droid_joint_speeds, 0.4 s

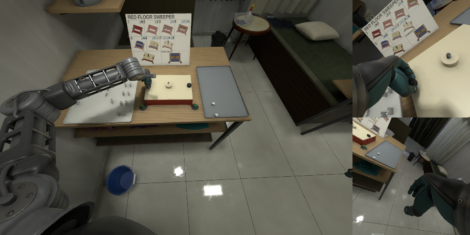R joints 64 97 -50 120 96 -64 8, 451 -408 1076, 0 0 -100, 95 30 0, 36, tips 15 21 124, 24 72 126, 6 72 125, -10 41 66. L joints 62 69 -65 103 47 -73 66, 583 428 916, 0 0 -100, -87 -50 0, 19, tips 17 -30 124, 24 -63 125, 6 -65 125, -10 -40 61. Torso joints 298. Base. Head 29 61. Camera 217 32 1444, 42 23 -88, 49 -87 0

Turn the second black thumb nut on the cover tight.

[0.00, 0.00, 0.00, 0.00, 0.00, 0.00, 0.00, 0.62, 0.000, 0.000, 0.000, 0.000, 0.000, 0.000, 0.000, 0.000, 0.000, 0.000, 0.000, 0.000, -0.08, 0.16, 0.09, -0.28, 1.18, 0.76, -2.21, 0.96, -0.004, 0.011, 0.007, 0.001, -0.003, 0.000, 0.000, -0.003, 0.002, 0.000, -0.003, -0.010, 0.000, 0.000, 0.000, 0.000, 0.00, 0.00]
